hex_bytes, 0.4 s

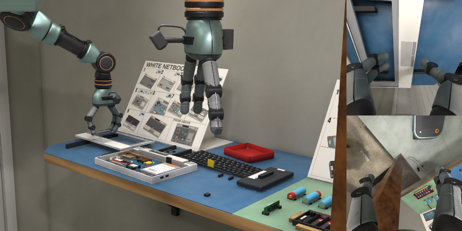R 47 163 794, 0 100 0, -21 0 98, 126, tips 0 -75 146, 12 74 147, -12 74 147. L -240 409 1716, -2 100 1, -72 -1 -70, 64, tips 0 41 141, 12 -40 142, -12 -40 142. Base. Camera 467, 0 20 98, 100 0 0

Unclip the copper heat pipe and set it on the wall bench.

8008008008008008000008008008008008008008008008008008067CF8008008007D4800800800800800800800800800800800800
